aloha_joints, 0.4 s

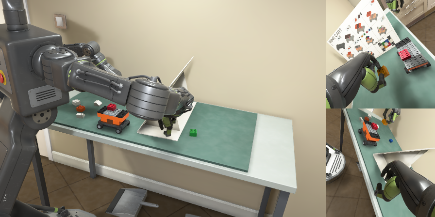R joints 91 84 -114 108 117 -43 -59, 375 -337 105, 0 0 -100, 43 90 0, 11, tips 18 28 107, 18 66 108, 7 43 74, -10 40 66, -22 39 59. L joints 56 41 -65 116 62 -65 10, 427 56 142, 0 1 -100, -52 85 1, 7, tips 18 -31 107, 18 -63 108, 6 -45 63, -10 -43 56, -22 -42 51. Torso joints 461. Base. Camera -330 -966 693, 66 60 -45, 69 -73 4
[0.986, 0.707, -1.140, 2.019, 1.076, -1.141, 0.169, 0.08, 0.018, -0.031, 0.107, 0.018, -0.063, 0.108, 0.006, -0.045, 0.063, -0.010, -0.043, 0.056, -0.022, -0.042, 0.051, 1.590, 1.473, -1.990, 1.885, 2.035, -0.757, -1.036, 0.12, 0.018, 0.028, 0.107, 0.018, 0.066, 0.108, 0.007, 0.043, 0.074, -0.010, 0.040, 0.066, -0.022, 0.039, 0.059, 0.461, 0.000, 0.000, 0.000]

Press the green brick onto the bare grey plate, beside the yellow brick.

[1.008, 0.584, -1.184, 2.092, 1.050, -1.208, 0.222, 0.00, 0.018, -0.039, 0.103, 0.020, -0.055, 0.104, 0.006, -0.045, 0.063, -0.010, -0.043, 0.056, -0.022, -0.042, 0.050, 1.607, 1.191, -2.085, 1.591, 2.113, -0.578, -0.873, 0.12, 0.018, 0.028, 0.107, 0.018, 0.066, 0.108, 0.007, 0.043, 0.074, -0.010, 0.040, 0.066, -0.021, 0.039, 0.059, 0.459, 0.000, 0.000, 0.000]
